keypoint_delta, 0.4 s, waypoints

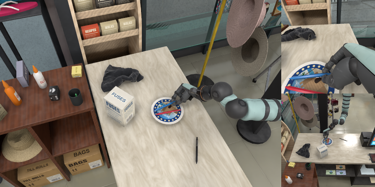R 149 844 609, -59 80 -15, -11 11 99, 0, tips 15 36 124, 21 52 126, 5 45 63, -12 43 56, -28 40 51. Base. Camera 866, 0 79 61, 100 0 0

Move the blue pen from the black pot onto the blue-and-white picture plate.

R501501501500500496499501505t502507498i500493498m500500500r500500500l500500500
